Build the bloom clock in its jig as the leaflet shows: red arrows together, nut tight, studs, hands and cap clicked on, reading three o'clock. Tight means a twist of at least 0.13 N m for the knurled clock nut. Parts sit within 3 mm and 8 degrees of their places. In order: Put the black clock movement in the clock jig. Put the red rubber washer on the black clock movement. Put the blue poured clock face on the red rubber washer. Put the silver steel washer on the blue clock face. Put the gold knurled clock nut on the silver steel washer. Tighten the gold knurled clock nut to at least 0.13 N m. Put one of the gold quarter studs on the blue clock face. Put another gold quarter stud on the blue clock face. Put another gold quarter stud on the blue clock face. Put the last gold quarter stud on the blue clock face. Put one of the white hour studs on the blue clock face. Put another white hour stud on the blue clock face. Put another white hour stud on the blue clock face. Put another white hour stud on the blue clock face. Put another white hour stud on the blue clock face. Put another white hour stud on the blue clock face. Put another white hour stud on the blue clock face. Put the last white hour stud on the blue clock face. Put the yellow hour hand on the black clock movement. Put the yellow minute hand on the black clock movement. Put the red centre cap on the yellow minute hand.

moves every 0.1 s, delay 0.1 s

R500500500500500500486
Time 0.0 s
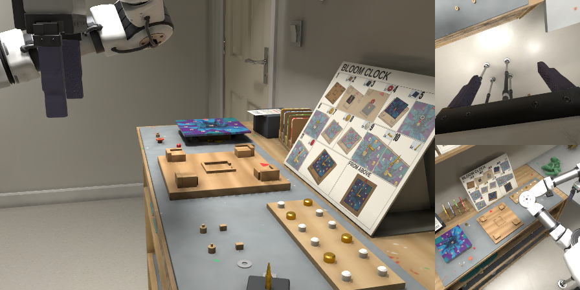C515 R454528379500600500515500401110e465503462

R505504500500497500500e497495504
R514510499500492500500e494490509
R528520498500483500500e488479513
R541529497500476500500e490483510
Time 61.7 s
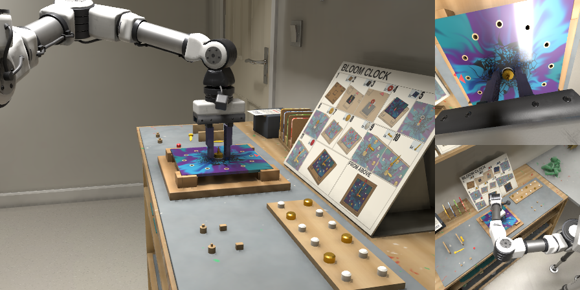C515 R500580496500600500408500461029e415501521

R500500500500462500500
R500500500500478500500
hold
hold
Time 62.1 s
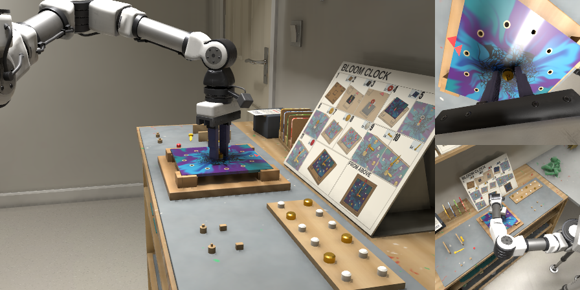C515 R500580496500600500443500418029e416497519

hold
R500500500500500500471
hold
hold
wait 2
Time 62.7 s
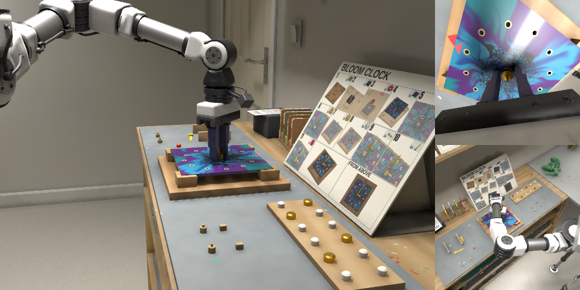C515 R499580496500600500444500417025e416497519

hold
R500500501500508500500
R500500501500520500500
R500500501500536500500
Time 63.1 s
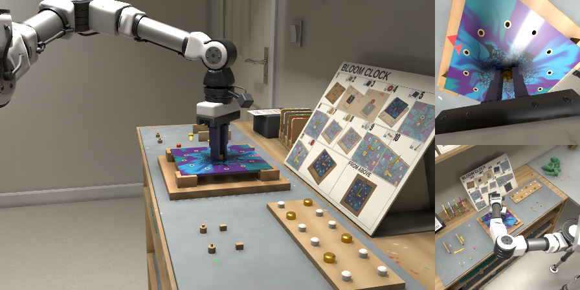C515 R499580496500600500441500419019e416497519

R500500500500550500500
R501500500500559500500
R501500500500561500500
R501500500500562499500
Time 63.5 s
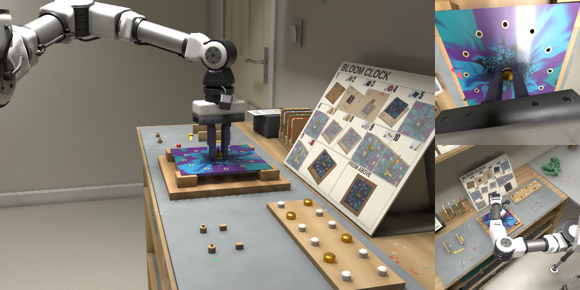C515 R499580496499600500404500472019e415501521

R501500501500562499500
R501500501500562500500
R501500501500562500500
R501501500500562500500
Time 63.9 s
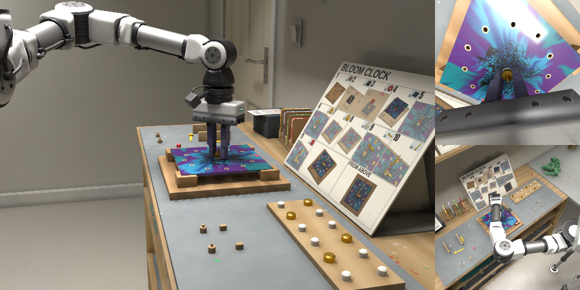C515 R499580496500600500418500557019e415505522

R501501500500562499500
R501501500500562499500e498514503
R501500500500562500500
R501500500500562500500
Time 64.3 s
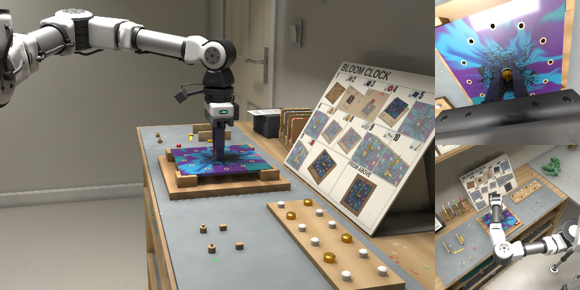C515 R499580496500600500493500600019e414509523

R501500500500562500500
R501500500500562500500
R501500500500562500500
R501501500500562500500
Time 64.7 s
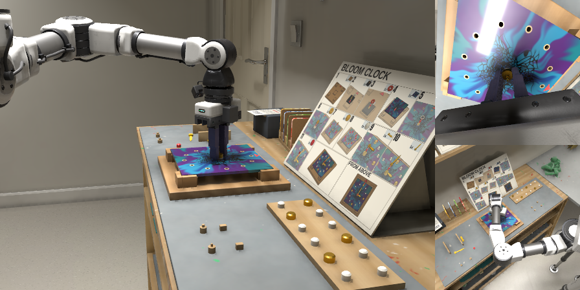C515 R499580496500600500573500569019e414513523

R501501500500562500500
R501500500500562500500
R501501500500562500500
R501501500500562500500
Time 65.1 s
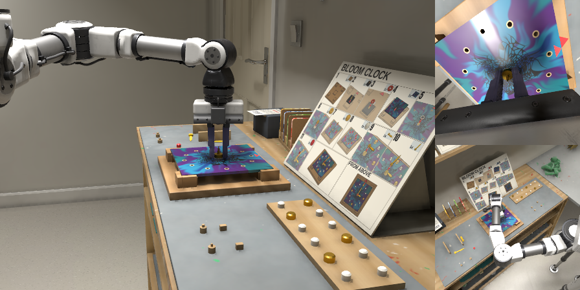C515 R499580496500600500599500486019e414515524

R501501500500562500500
R501501500500562500500
R501501500500561500500
R501501500501555500500
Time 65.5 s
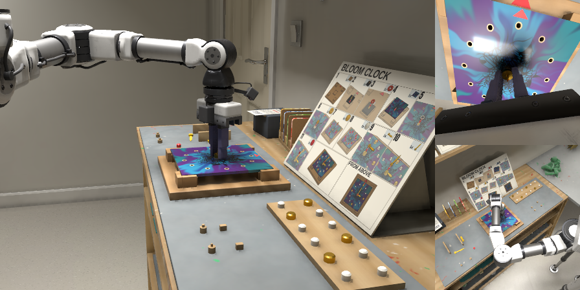C515 R499580496500600500552500414019e414517524

R501501500501545500500
R501500500500531500515
R501501500500515500510
hold
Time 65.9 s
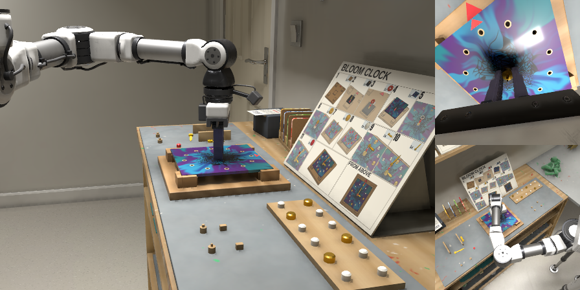C515 R499580496500600500489500401019e414518524

hold
R500500500
hold
R499500500500492500500
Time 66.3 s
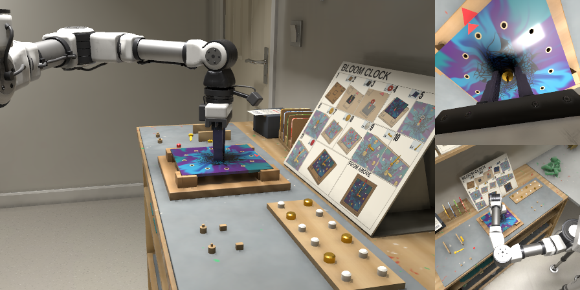C515 R500580496500600500486500401029e414518524

R500500500500479500500
R500500500500464500500
R500500500500450500500e500500500
R500500500500441500500
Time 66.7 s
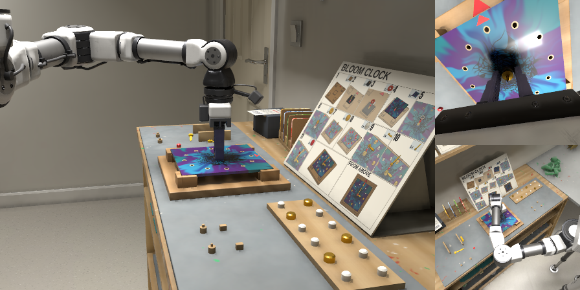C515 R500580497500600500513500401029e414517524

R500500500500438499500
R500500500500437499500
R500500500500437500500
R500500500500438500500
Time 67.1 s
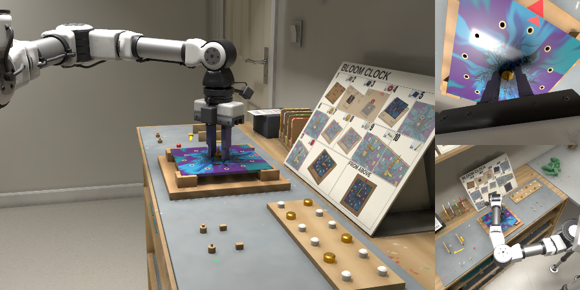C515 R499580496501600500584500446029e414516524

R500500500500438500500
R500500500500438500500e500498500
R500500500500438500500
R500500500500438499500
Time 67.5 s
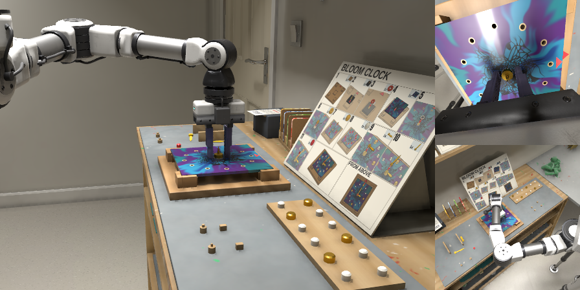C515 R499580497500600500595500532029e414514524

R500500500500437499500
R500500500500437500500
R500500500500438500500
R500500500500438500500
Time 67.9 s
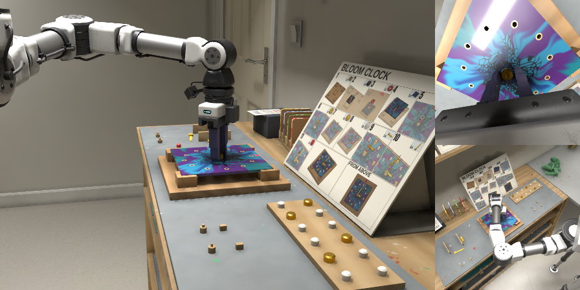C515 R499580497500600500534500594029e414511523

R500500500500438499500
R500500500500438499500
R500500500500438500500
R500500500500437500500
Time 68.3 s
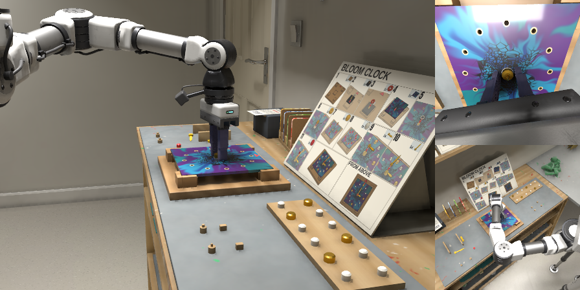C515 R499580496501600500448500585029e414508523

R500500500500437500500
R500500499500444500500e502494498
R500500500500455500500
R500500500500470500500
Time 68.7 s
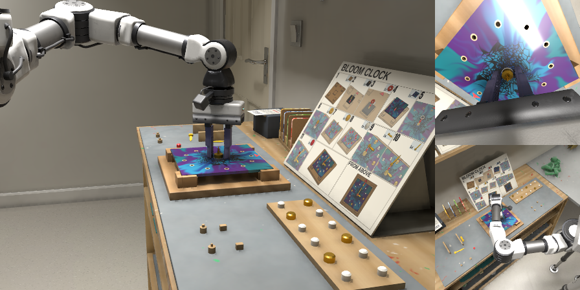C515 R499580497500600500401500515029e415504522

R500500500500486500500
hold
hold
hold
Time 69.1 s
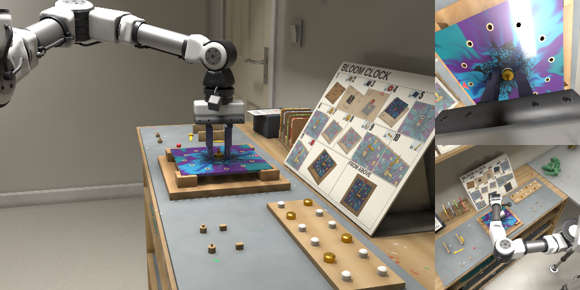C515 R499580496500600500401500488029e415503521

R500499500500500500471
hold
hold
hold
hold
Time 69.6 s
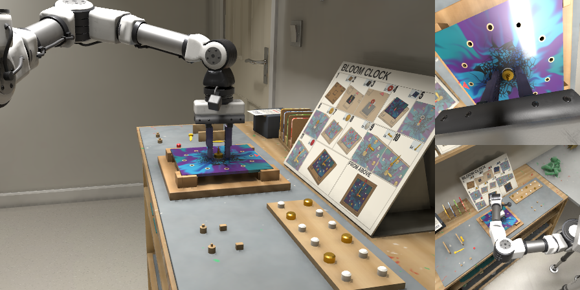C515 R499580496500600500401500488024e415503521

hold
R501501500500507500500
R501501500500519500500
R501501500500534500500
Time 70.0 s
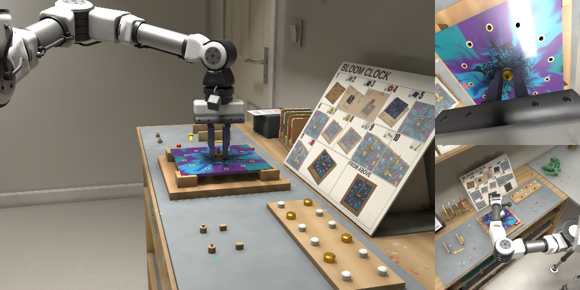C515 R499580496500600500400500491020e415503521

R501501500500547500500
R501501500500555500500
R501501500500557500500
R501501500500558500500
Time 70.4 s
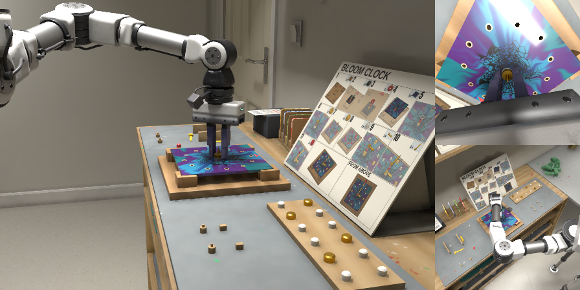C515 R499580496500600500413500549020e415506522

R501501500499558500500
R500501500499558500500
R500501500500558500500
R500501500500558500500
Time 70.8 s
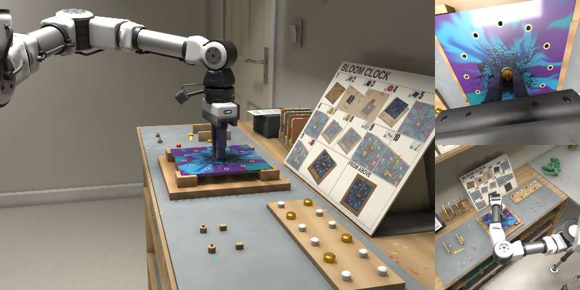C515 R500580497500600500477500597019e414509523

R500501500500557500500
R500501500500557500500
R500501500500558500500
R500501500500558500500
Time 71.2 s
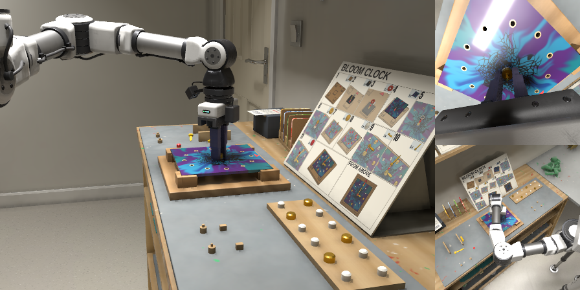C515 R499580496500600500556500583019e414512523

R500501500500557500500
R500501501500557500500
R501500501500558500500
R500500500500491500500
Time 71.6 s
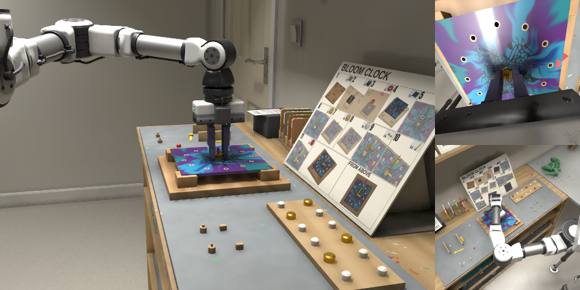C515 R499580496500600500599500515019e413514524

hold
hold
hold
hold
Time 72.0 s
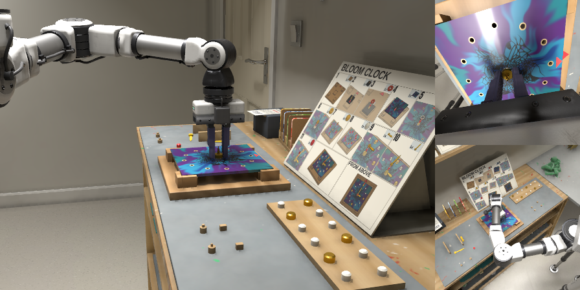C515 R499580496500600500597500523019e414514524

R500500500500508500500
R500500500500516500500
R500500500500520500500
R500500500500521500500
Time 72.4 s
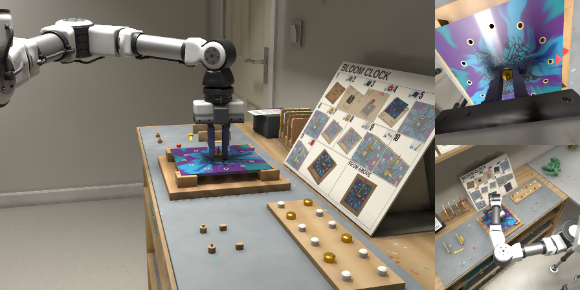C515 R499580496500600500599500513019e414514524

R500500500500521500500
R500500500500520500500
R500500500500516500500
R501500500500511500500
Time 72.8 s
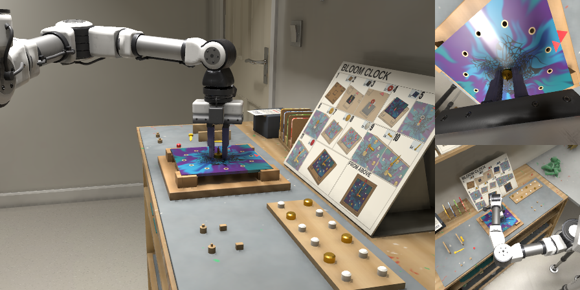C515 R499580496500600500599500484019e413515524

R501500500500508500500
R501500500500508499500
R500500500500508499500
R500500500500507500500
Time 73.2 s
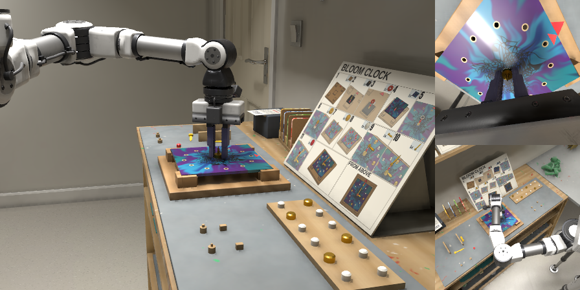C515 R499580496500600500596500471019e414515524

R500500500500505500500
hold
hold
R501500500500508500500
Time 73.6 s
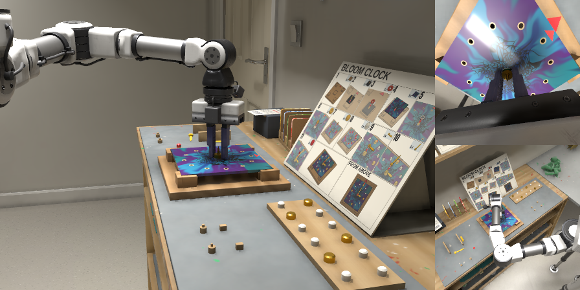C515 R499580496500600500594500465019e413515524

R501500500500516500500
R501500500500520500500
R501500500500519499500
R500500500500513499500
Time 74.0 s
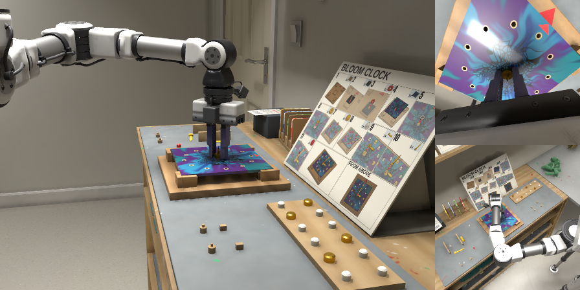C515 R499580496500600500587500450020e414515524

hold
hold
R501500499500508500500
R501500499500516500500
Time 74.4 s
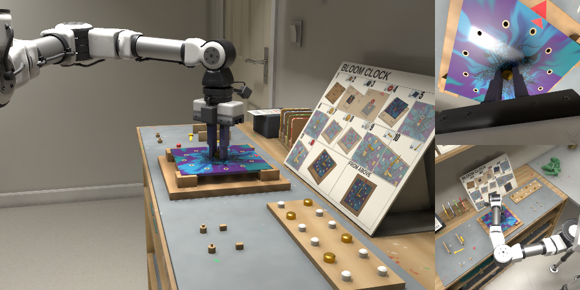C515 R499580497501600500581499441020e413516524

R501500499500520500500
R501500500500519500500
R501500500500512500500
R501500500500505499500
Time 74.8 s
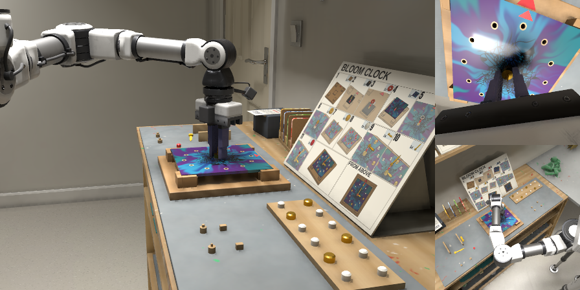C515 R499580496500600500565500424020e414516524

hold
hold
R500500499500509500500
R500500499500517500500
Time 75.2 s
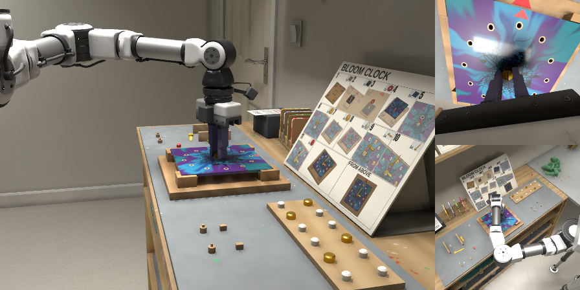C515 R499580497500600500561500421020e413516524

R501500499500521500500
R501500500500520500500
R501500500500520500500
R500500500500521500500
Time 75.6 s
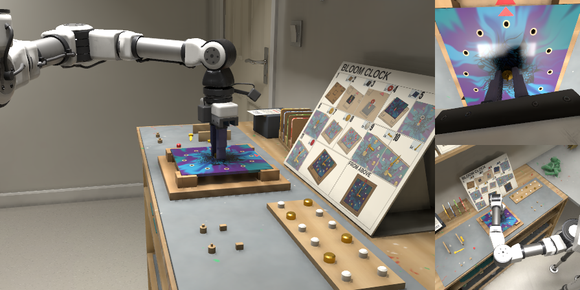C515 R499580496500600500538500408019e414517524

R500500499500522500500
R500500499500520500500
R500500499500513500500
hold
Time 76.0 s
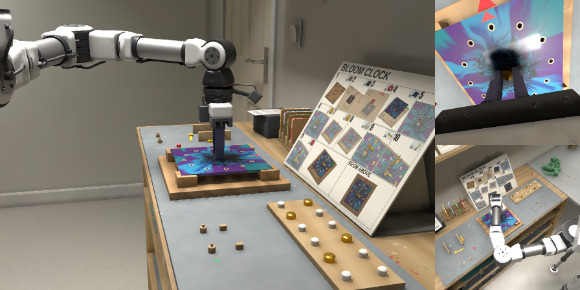C515 R499580497500600500511500401019e414517524

hold
R500500499499501500515
R500500499499501500510
hold
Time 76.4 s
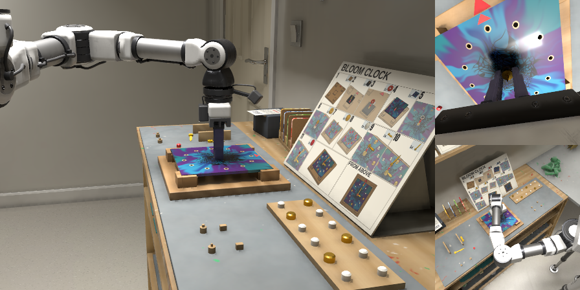C515 R499580497500600500506500400019e414517524

R500500500500500500500
R500500501500498500500
R500500501500489500500
R500500500500478500500
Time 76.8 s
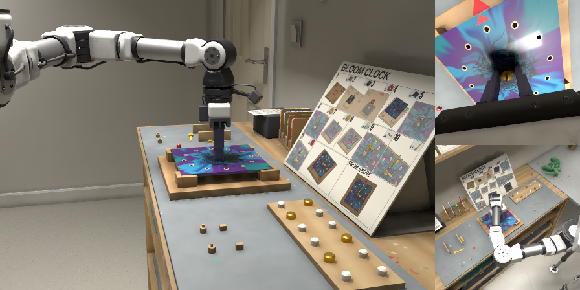C515 R499580496500600500507500400029e414517524

R500500500500467500500
R500500500500458500500e500500500
R500500500500454500500
R500500500500453500500
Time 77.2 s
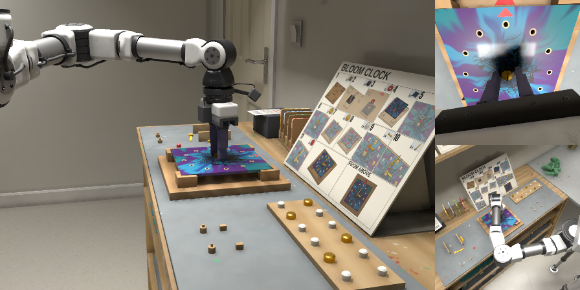C515 R499580496500600500549500413029e414517524

R500500500500453500500
R500500500500454500500
R500500500500461500500
R500500500500471500471
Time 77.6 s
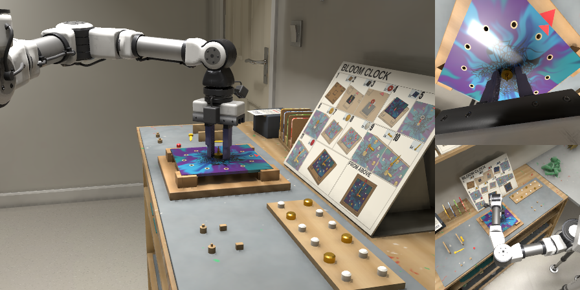C515 R499580496500600500592500462029e414515524

R500500500500484500500
R500500500500494500500
hold
hold
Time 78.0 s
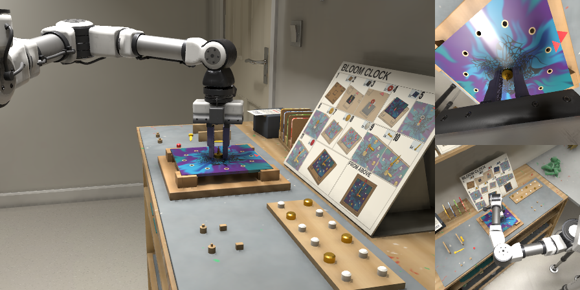C515 R499580496500600500599500489020e414514524

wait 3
R500500500500508499500
R500500500500517499500
R500500500500521500500
R500500500500521500500
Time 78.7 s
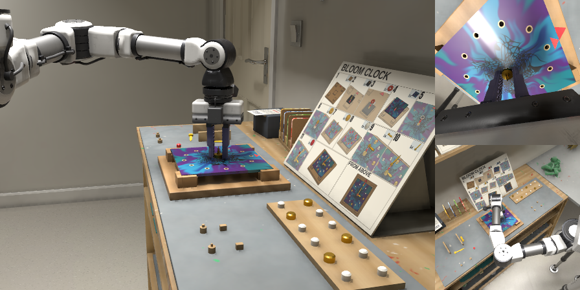C515 R499580496501600500598499478020e413515524

R501500500500521500500
R501500500500521500500
R501500500500521500500
R500500500500519500500
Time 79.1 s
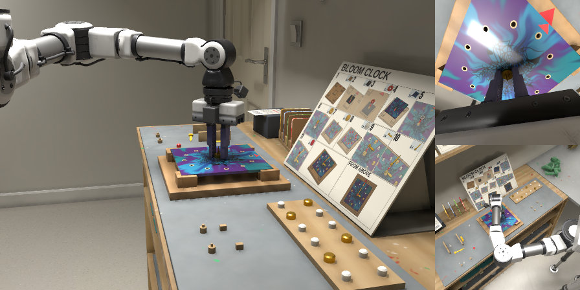C515 R499580496500600500587500450019e413515524

R500500500500513500500
hold
hold
R501500500500501500515
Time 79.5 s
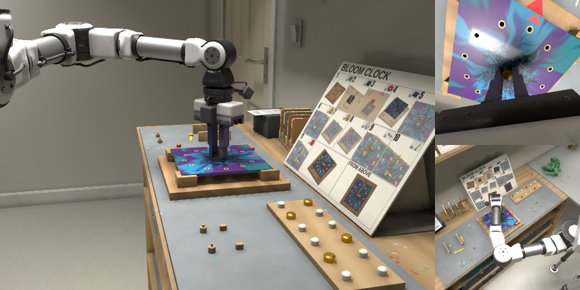C515 R499580496500600500576500435019e413516524

R501500500500501500512
hold
hold
hold
R499500500
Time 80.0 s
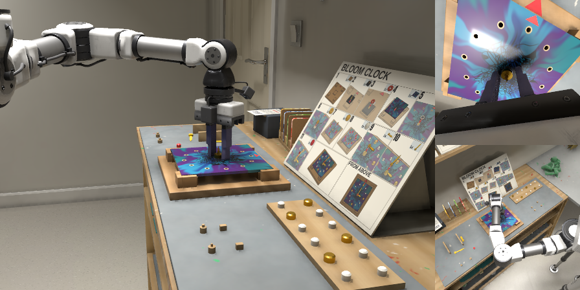C515 R500580496500600500576500435031e414516524

R499499500
R500495500
R501488499500499500500
R503479496500498500500
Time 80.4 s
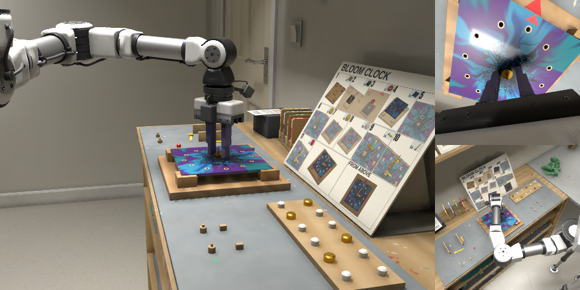C515 R499579496500600500576500435031e414515524

R507475491500495500504
R518485479500489500500
R529498467500482500500
R537509459500478500500
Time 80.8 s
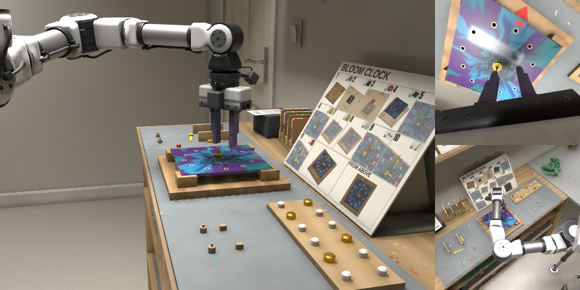C515 R504571490500600500583500444035e418511522

R539512456500476500500
R540513454500475500500
R540512454500475499500
R540513454500476499500
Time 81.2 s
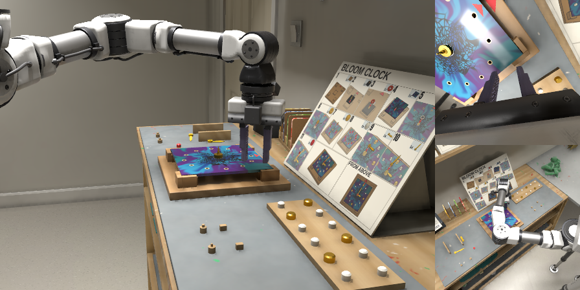C515 R521576472500600500597500476035e439511515

R540513454500476499500e546511469
R538512457500477499500
R533510462500479499500
R524507472500485499500
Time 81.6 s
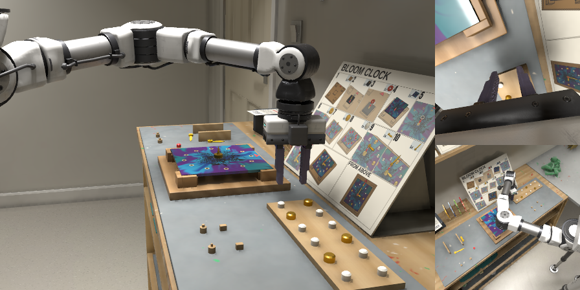C515 R537581454500600500600500510035e458515501

R515505483500491499500
R508503493500496500500
R503501498
hold
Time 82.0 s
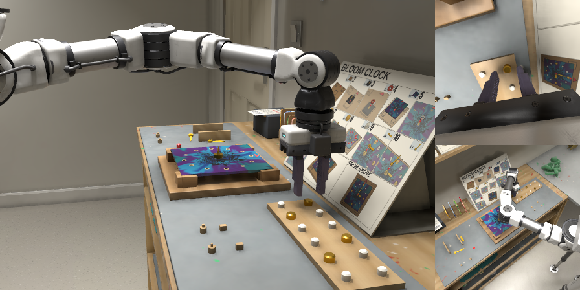C515 R542583447500600500598500521035e466516494

R499499500499500499500
hold
R500500500500500500500
hold
